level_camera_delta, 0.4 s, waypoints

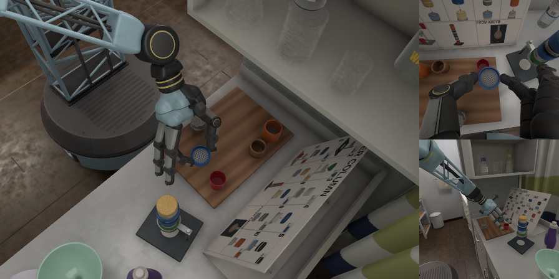R 22 778 397, 37 79 -49, -79 -1 -61, 44, tips 0 -34 176, 30 105 172, 0 33 178, -30 103 172. Camera 909, 5 87 48, 100 -6 0

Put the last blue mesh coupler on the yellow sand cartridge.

R447438447500504500485t500516495i500491504m500473491r500491504
